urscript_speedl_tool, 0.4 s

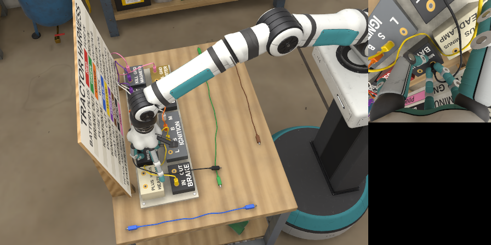R -179 1082 599, -10 99 -2, -98 -11 -19, 19, tips 0 -18 147, 113 -36 129, 11 13 147, -11 14 147, -112 -36 129. Base. Camera 1171, -4 84 55, 100 5 0

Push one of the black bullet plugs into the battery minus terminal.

speedl(in_tool([0.000, 0.003, -0.022, 0.00, 0.00, 0.00]), a=5)
rq_move(227)
set_thumb([0.000, 0.000, 0.000])
set_index([0.000, 0.000, 0.000])
set_middle([0.000, 0.000, 0.000])
set_ring([0.000, 0.003, -0.002])
set_little([0.000, 0.000, 0.000])
set_base([0.000, 0.000, 0.000])
